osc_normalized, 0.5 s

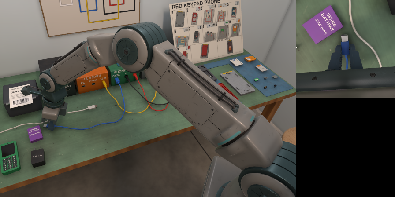R 737 -96 14, 22 10 -97, 42 -91 0, 14. Base. Camera 217 328 718, 25 -69 -68, -92 -39 5

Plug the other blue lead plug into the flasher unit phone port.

[-0.041, -0.074, 0.283, 0.000, 0.009, -0.261, 1.00, 0.000, 0.000, 0.000]
